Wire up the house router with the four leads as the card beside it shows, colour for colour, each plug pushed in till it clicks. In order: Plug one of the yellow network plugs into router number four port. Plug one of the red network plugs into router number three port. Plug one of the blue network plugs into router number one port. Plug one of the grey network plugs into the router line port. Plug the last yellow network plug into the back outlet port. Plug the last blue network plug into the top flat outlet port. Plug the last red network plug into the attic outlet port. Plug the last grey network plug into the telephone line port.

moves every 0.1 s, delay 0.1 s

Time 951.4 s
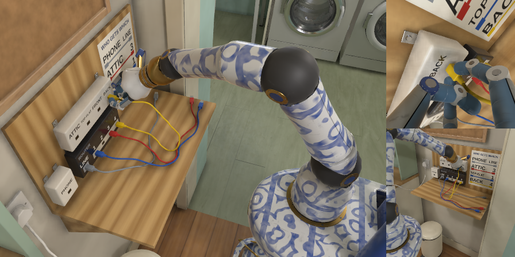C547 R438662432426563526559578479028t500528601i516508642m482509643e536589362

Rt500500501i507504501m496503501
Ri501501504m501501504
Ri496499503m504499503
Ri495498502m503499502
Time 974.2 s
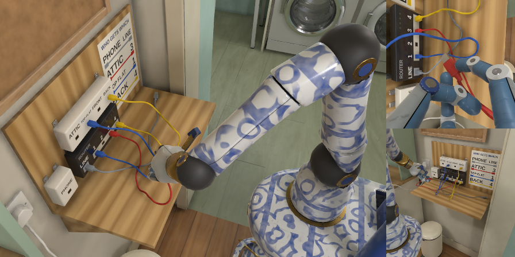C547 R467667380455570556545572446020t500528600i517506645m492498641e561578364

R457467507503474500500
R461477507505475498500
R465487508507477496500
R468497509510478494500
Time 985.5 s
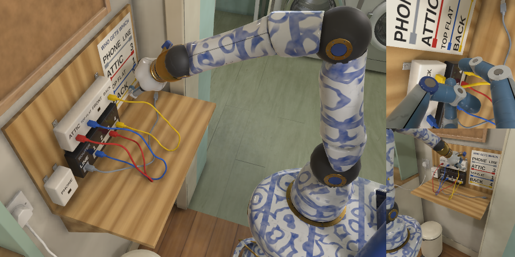C547 R458656444452566559541576449031t500528602i519510647m482510647e556579377

R506541535499526499500e454518503
R504544533499526499500
R503548534499527499500
R502549534499527499500
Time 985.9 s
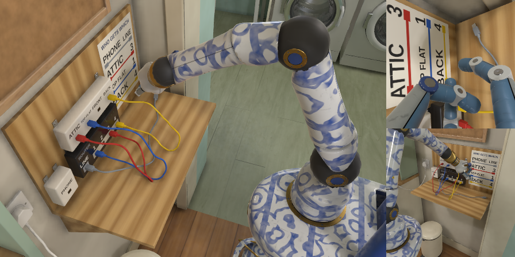C547 R462674459478568570520574435031t500528603i519510647m482510647e537589381

R502546531499524499500
R503542527499521500500
R502535521499514500500
R501527515499508500500
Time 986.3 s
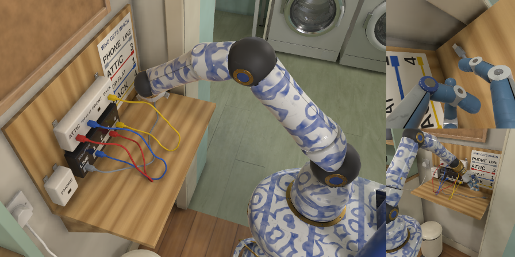C547 R464690470498569572501572431031t500528602i519510647m482510647e522603388

R500517509
R500509505
R500504501
hold
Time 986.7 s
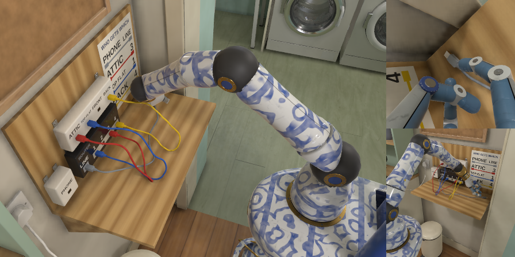C547 R464697473502570572498572430031t500528602i519510647m482510647e519607390

hold
R500499500
hold
hold
R499502503
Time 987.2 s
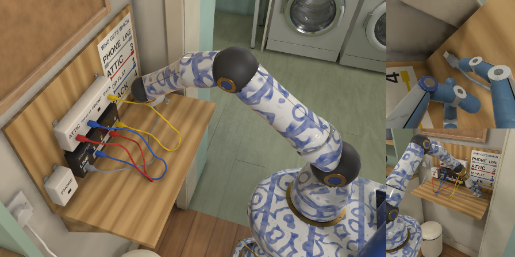C547 R464697473501570572498572430031t500528603i519510647m482510647e519607390

R499504507499500499500
R498508511497501499500
R497511513496501499500
R498512512
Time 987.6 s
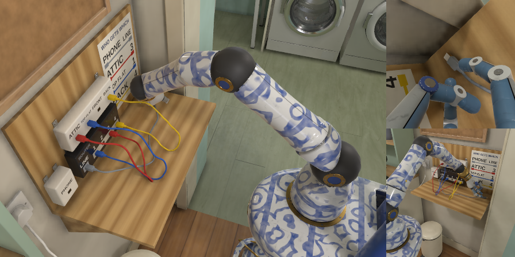C547 R463701478503572569498569428031t500528602i519510647m482510647e518610394

R499510508
R500506504499500500500
R501504502
hold
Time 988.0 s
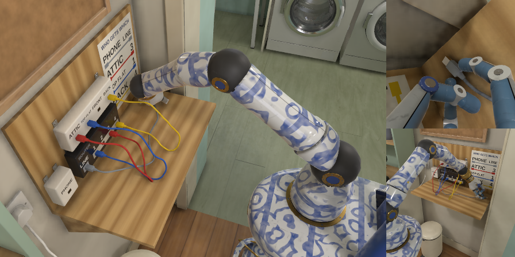C547 R463703479503573568498568427031t500528603i519510647m482510647e517612397

hold
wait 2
Ri492496500m508495500
Ri484491491m516491491
Ri484491491m516491491
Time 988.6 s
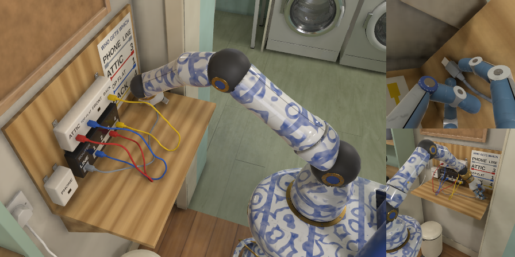C547 R463703479503573568499568427023t500528603i514507646m487507646e517612397

Ri484492490m517492490
Ri482496490m518496490
Ri480499490m519499490
hold
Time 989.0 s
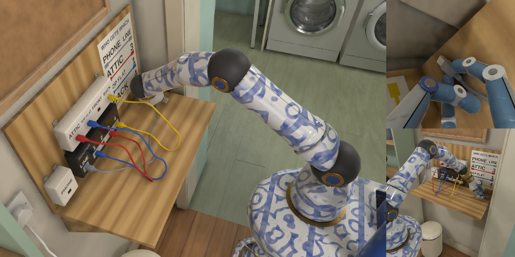C547 R463703479503573568499568427020t500528603i513502643m488502643e517612397

Rt500500498
hold
hold
hold
R500497500
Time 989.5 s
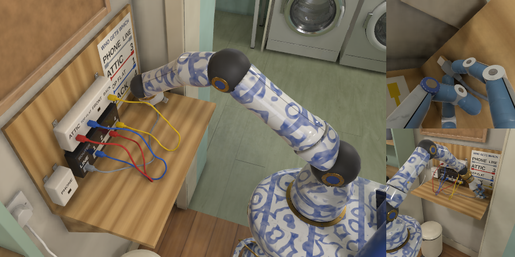C547 R463703479503573568499568427020t500528601i513503643m487503644e517612397

R500494499
R503489496
R507486491
R517485483501500500500
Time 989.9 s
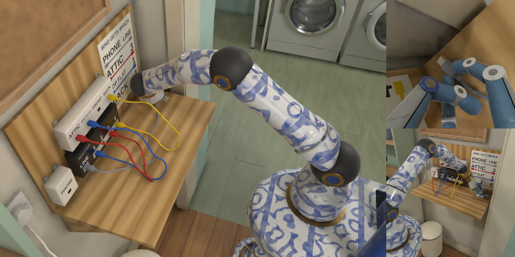C547 R464699478503573568499568427020t500528601i513503643m487503644e519609395

R527488474
R538491466502500500500
R546494461502501500500
R550496457502501500500e525471464
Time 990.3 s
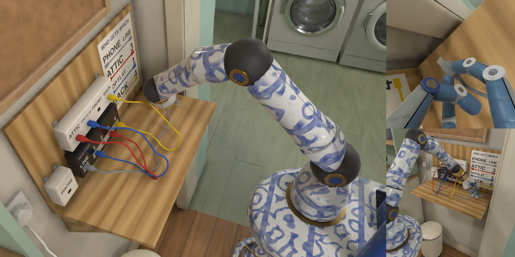C547 R478695465502571570498570429020t500528601i513503643m487503644e527597384

R551496456502501500500e528473466
R551496456502501500500e532476471
R547496457
R536498454501500499500
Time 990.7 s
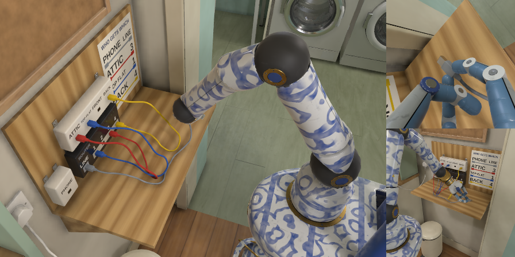C547 R498693446501569572498572431020t500528601i513503643m487503644e540586371

R524499449500499499500
R508500442499498499500
R495500438498497499500
R486500436498495499500
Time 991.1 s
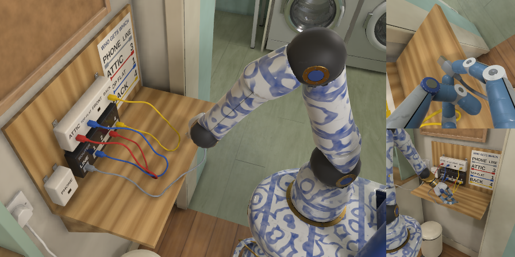C547 R503693423499569572500572431020t500528601i513503643m487503644e549582365

R482500435498494499500
R479500435499492499500
R477500434499490499500
R475499434499489500500
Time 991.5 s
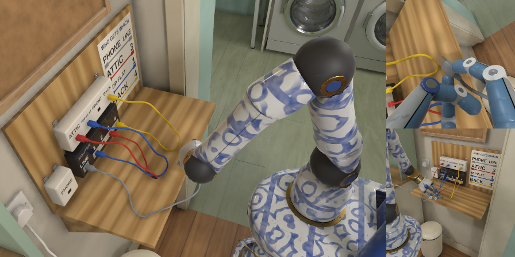C547 R493693392490570570510571430020t500528601i513503643m487503644e548583357

R475498436499488500500
R473498440500487500500
R471497446500485500500
R466496457500481500500
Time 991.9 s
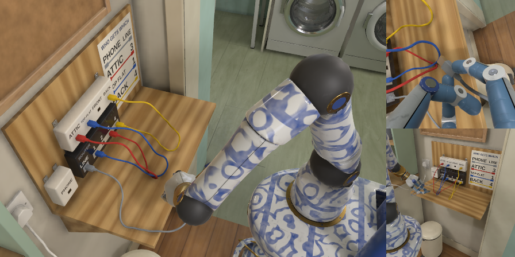C547 R482692371478570568522571433020t500528601i513503643m487503644e545586350

R461494469500478501500
R456493478501475501500
R454493483501474501500
R452493488500473501500
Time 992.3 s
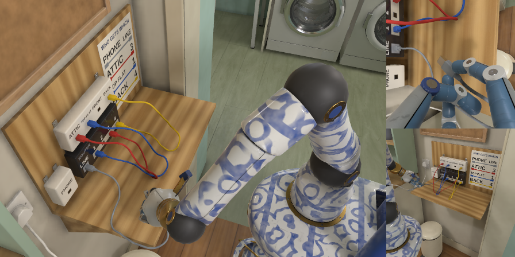C547 R464689360457569558542572445020t500528601i513503643m487503644e543587348

R450493494500472501500
R449496503499472499500e492501510
R449499512498474497500
R450501518497476496500
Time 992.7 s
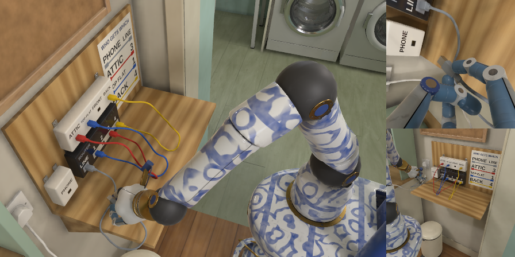C547 R443688360441571538561570464020t500528600i512503643m487503644e539588352

R454504521497480496500
R463506518498486498500
R473507513499491499500
R483506507
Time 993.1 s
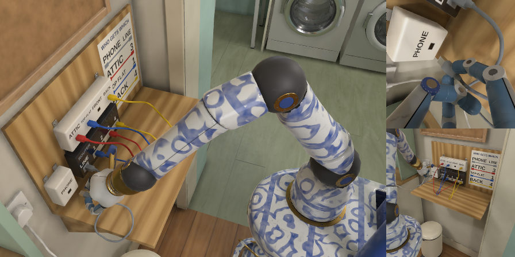C547 R427691366438575523571566476020t500528601i513503643m487503644e530593361

R490504504
R496502501
R499500501
hold
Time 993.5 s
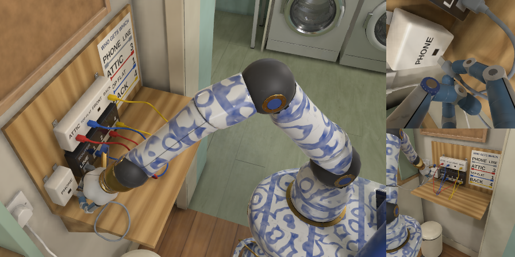C547 R425692367437575522571566476020t500528601i513503643m487503644e528594362

hold
hold
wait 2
R499500501
R497500501499500499500
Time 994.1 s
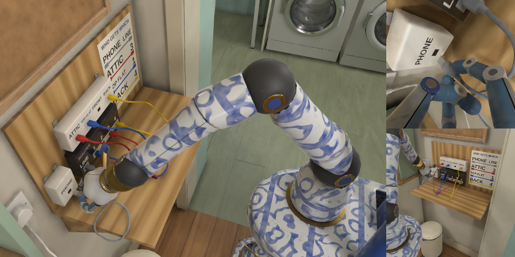C547 R425692367437575522571566477020t500528601i513503643m487503644e528594362

R496500502499499498500
R496499503500499497500
R495499502500499497500
R494500502
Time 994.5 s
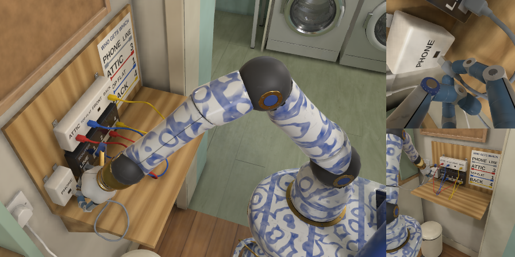C547 R423692368440577521573564477020t500528601i513503643m487503644e527595366

R493500502
R493500503
R494499502
R495499501
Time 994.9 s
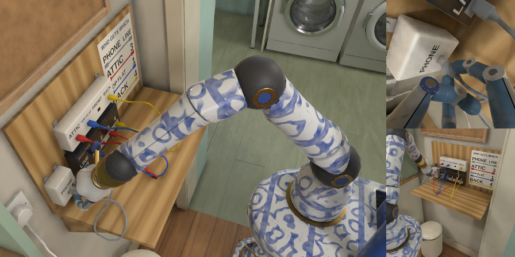C547 R421692369440577521574563477020t500528601i512504644m487503644e525597367

R497500501
hold
hold
hold
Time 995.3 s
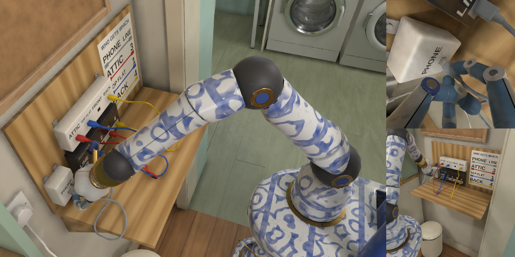C547 R420692369440577521574563477020t500528601i512505644m487504644e525597367

R498500501
R498500502501500502500
R497500502502500505500
R496500501502500507500
R495499502501500506500
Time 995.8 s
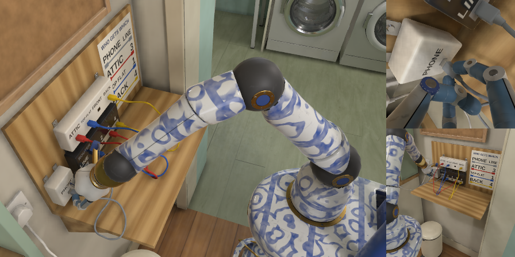C547 R420692369437574522571567478021t500528601i512505644m487504644e525597363

R493499503501500503500
R491500504
R490501504
hold
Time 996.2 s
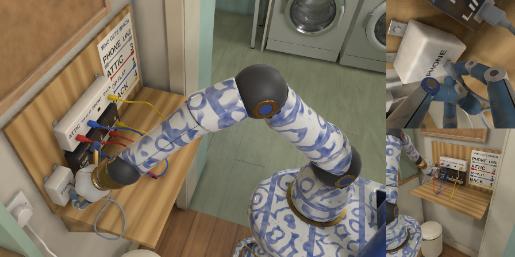C547 R418691370434572522569569479022t500528601i512507644m487506644e524597362

R494501503
hold
hold
Rt500500501i492498495m508498496
Ri507504499m493504499
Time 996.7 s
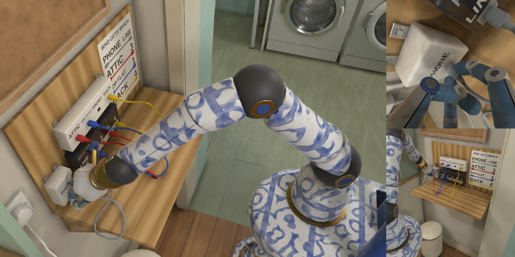C547 R417691370434572522569569479023t500528601i512508644m487507644e524598362

Rt500500502i508504499m492504499
Ri508503498m492504498
R500500500i507503500m494503500
Rt500500498i502501503m500501503
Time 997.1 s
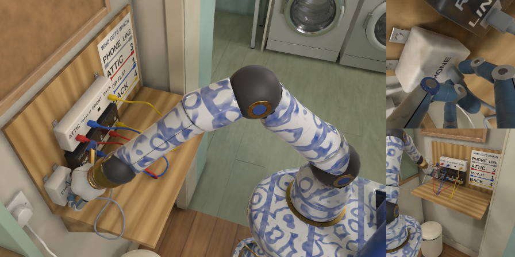C547 R416692371434572523569570479033t500528603i519511642m480511642e523598362

Ri497498503m503499503
Ri496497502
Ri497498502m503499502
hold
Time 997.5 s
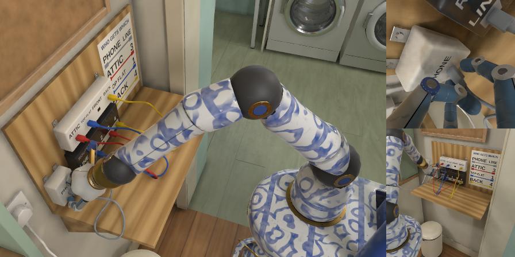C547 R416692371434572523569570479031t500528600i518510646m481511646e524598362

Rt500500501
Rt500500502
hold
R501497500
R503494499
R506490498
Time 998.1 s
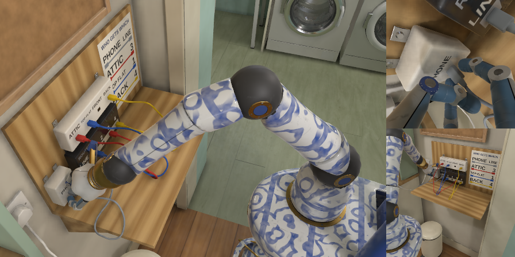C547 R416691371434572523569570479031t500529602i518510646m482511647e524597363

R509485497
R514479495
R521474493500499500500
R530469490500497500500
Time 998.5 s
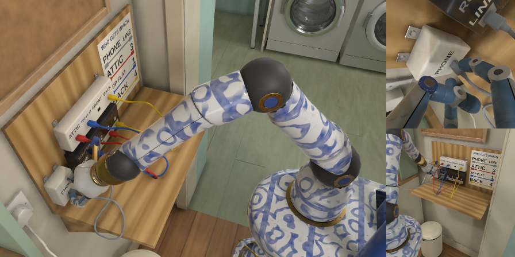C547 R421684369434572523568570479031t500528603i518510646m482511647e532591363

R537466488499495500500
R542464486499495499500
R544463485499495499500
R546462484500494499500
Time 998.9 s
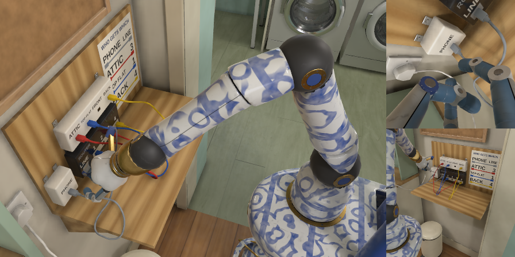C547 R438667362432571517569570484031t500529602i518510646m482511647e551581366

R545462484500494499500
R541465485499495499500
R536470487499496498500
R526478490499496498500
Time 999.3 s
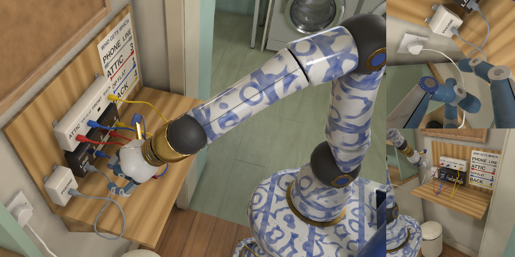C547 R455653356431571511570570488031t500528603i518510646m482511647e572576367

R516487494
R507494497
hold
R500499500500500500500
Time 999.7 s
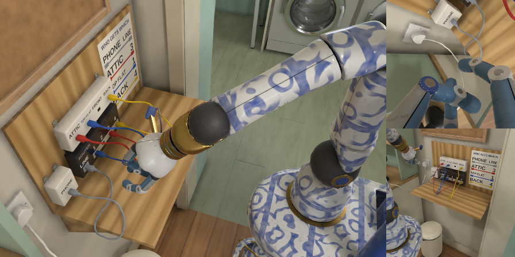C547 R460649354431572510571569490031t500529602i518510646m482511647e578575367

hold
R500500500
hold
hold
hold
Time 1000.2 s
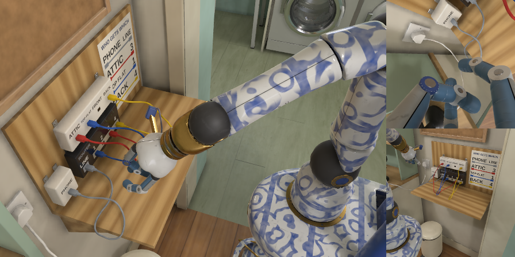C547 R460649354431572510571570490031t500529602i518510646m482511647e578575367

hold
hold
hold
hold
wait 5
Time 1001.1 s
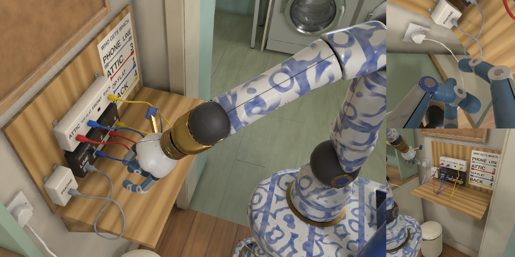C547 R460649354431572510571570490031t500528602i518510646m482511647e578575367

done
